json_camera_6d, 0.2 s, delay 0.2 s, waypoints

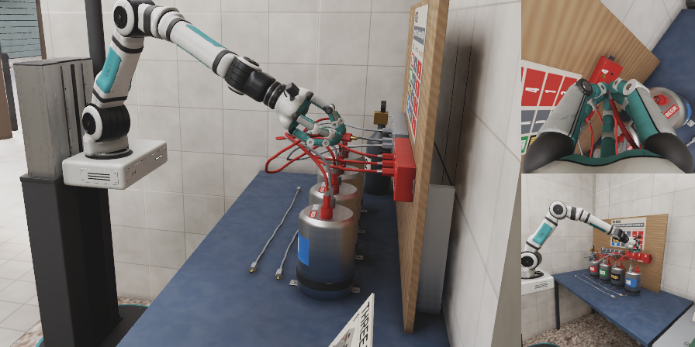R 168 -88 1105, 83 54 -17, -28 65 70, 11, tips 0 -11 146, 12 -4 147, 9 11 146, -9 12 147, -12 -4 146. Base. Camera 635, 0 -96 -29
{"arm": {"position": [0.168, -0.088, 1.105], "rotation": [-0.492, 0.533, -0.688, -0.277, 0.653, 0.705], "gripper": 0.011, "thumb": [0.000, -0.011, 0.146], "index": [0.012, -0.004, 0.147], "middle": [0.009, 0.011, 0.146], "ring": [-0.009, 0.012, 0.147], "little": [-0.012, -0.004, 0.146]}, "base": [0.000, 0.000, 0.000]}

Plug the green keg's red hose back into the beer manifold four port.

{"arm": {"position": [0.213, -0.052, 1.109], "rotation": [-0.334, 0.511, -0.792, -0.396, 0.687, 0.609], "gripper": 0.000, "thumb": [0.000, 0.000, 0.139], "index": [-0.006, 0.002, 0.135], "middle": [-0.003, -0.004, 0.134], "ring": [0.003, -0.004, 0.135], "little": [0.005, 0.001, 0.135]}, "base": [0.000, 0.000, 0.000]}
